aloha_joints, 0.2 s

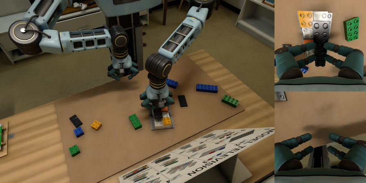R joints 63 52 -98 136 -123 82 15, 280 -140 79, 0 0 -100, -31 -95 0, 36, tips 19 -26 110, 19 26 110, -19 26 110, -19 -25 110. L joints 75 -6 -101 57 -98 74 -43, 480 -72 64, 0 0 -100, -31 -95 0, 16, tips 19 15 108, 19 -17 109, -19 -17 109, -19 18 109. Torso joints 740. Base. Camera 879 -294 682, -62 22 -75, 39 92 -5
[1.304, -0.100, -1.757, 0.990, -1.716, 1.294, -0.750, 0.14, 0.019, 0.015, 0.108, 0.019, -0.017, 0.109, -0.019, -0.017, 0.109, -0.019, 0.018, 0.109, 1.095, 0.914, -1.712, 2.368, -2.153, 1.434, 0.259, 0.32, 0.019, -0.026, 0.110, 0.019, 0.026, 0.110, -0.019, 0.026, 0.110, -0.019, -0.025, 0.110, 0.740, 0.000, 0.000, 0.000]

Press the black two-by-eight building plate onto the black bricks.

[1.299, -0.105, -1.759, 0.979, -1.717, 1.290, -0.755, 0.01, 0.019, 0.014, 0.107, 0.019, -0.013, 0.106, -0.019, -0.013, 0.106, -0.019, 0.013, 0.106, 1.095, 0.914, -1.713, 2.368, -2.153, 1.434, 0.259, 0.32, 0.019, -0.026, 0.110, 0.019, 0.025, 0.111, -0.019, 0.025, 0.110, -0.019, -0.025, 0.110, 0.740, 0.000, 0.000, 0.000]
